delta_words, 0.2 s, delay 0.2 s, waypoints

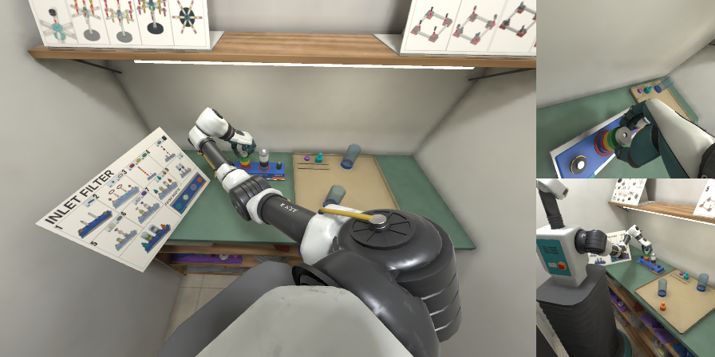R -103 539 585, 0 100 -1, 88 0 48, 32, tips 13 22 125, 24 70 126, 6 69 125, -10 43 56, -22 42 52. Base. Head -38 50. Camera 669, 1 77 63, 100 -1 0

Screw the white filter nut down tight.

R right 1 near 1 ccw 49 open 3t502500500i500502499m500503500r500498506l500499504 B500500500 E501500
